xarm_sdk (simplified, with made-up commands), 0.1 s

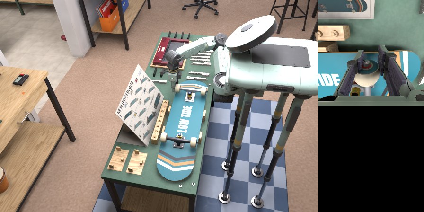R 538 -79 98, 0 1 -100, -1 -100 -1, 31. Base. Camera 241 1228 1346, 21 -66 -72, -97 -23 -7
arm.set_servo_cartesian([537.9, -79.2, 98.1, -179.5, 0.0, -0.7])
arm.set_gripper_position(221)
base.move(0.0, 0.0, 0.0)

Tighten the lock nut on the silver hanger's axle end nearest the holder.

arm.set_servo_cartesian([537.6, -80.5, 92.7, -187.9, 0.1, -0.7])
arm.set_gripper_position(267)
